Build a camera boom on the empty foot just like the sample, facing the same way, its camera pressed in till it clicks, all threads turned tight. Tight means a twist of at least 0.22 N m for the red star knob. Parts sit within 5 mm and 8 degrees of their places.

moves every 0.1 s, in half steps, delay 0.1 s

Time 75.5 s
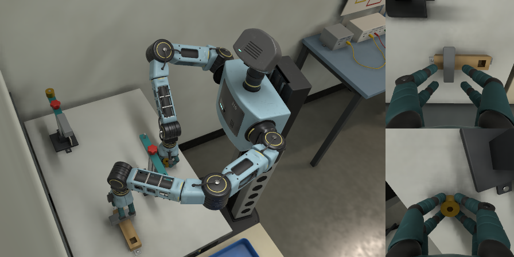C549 R517828471500600500401500486013t519486631i519515631m481515631r481486631e502725529 L478805401500600500550500413044t519530631i519470631m481470631r481530631e553744389

R502484505t500498501
R502458510m500501501r500498501
R498424519t500499500
R496390529i500499500e508438563
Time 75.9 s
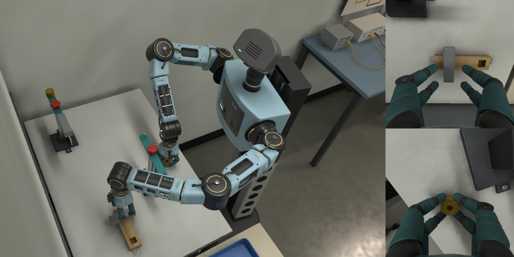C549 R517826472500600500401500486012t519486632i519514631m481514631r481486631e502724531 L478805401500600500550500413044t519530631i519470631m481470631r481530631e553744389

R490364535e515428582
R486350540e523430590
R482344540t500501500r500501500e526440591
R474342539e528450588
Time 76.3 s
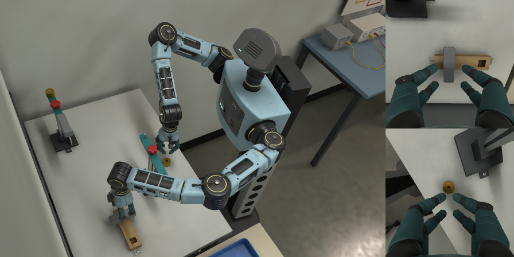C549 R515803477500600499401500486011t519486631i519513631m481514631r481486631e505711547 L478805401500600500550500413044t519530631i519470631m481470631r481530631e553744389

R462342535e529460577
R451346530e528468563
R435354521e524476539
R419364505e516482509
